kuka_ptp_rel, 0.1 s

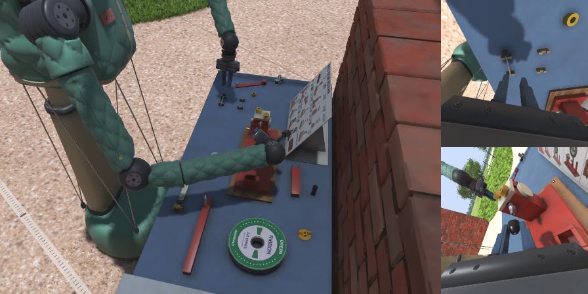R joints 26 18 -30 81 96 -89 145, 720 -14 136, -35 86 -36, 71 0 -70, 22. L joints 76 72 -118 121 72 -44 120, 506 355 103, 0 -28 -96, 93 -36 11, 23. Torso joints 864. Base. Camera 801 -1126 1131, -15 70 -70, 98 22 0

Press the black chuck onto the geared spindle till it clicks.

R: PTP_REL {A1 0.01, A2 -0.01, A3 0.00, A4 -0.05, A5 0.01, A6 -0.01, A7 -0.03}
R: GRIP(0.0)
L: PTP_REL {A1 -0.81, A2 1.27, A3 0.21, A4 -0.99, A5 3.03, A6 1.68, A7 -0.43}
